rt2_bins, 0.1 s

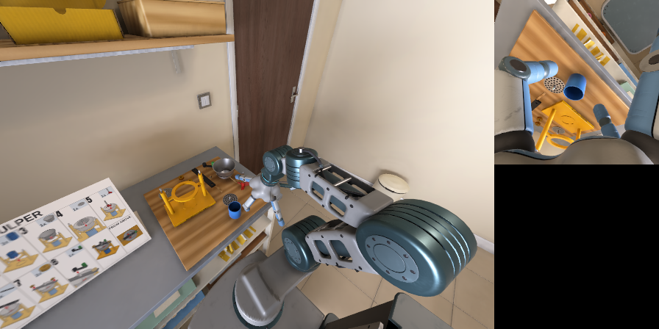R 260 -204 161, 27 0 -96, 0 100 0, 82, tips 0 -48 158, 124 0 138, 0 52 158, -124 0 138. Base. Camera 1 104 701, 54 -52 -66, -70 -72 0

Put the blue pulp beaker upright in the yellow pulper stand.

0 139 138 122 128 124 128 133 128 128 128 128 128 128 128 129 128 128 128 128 128 128 128
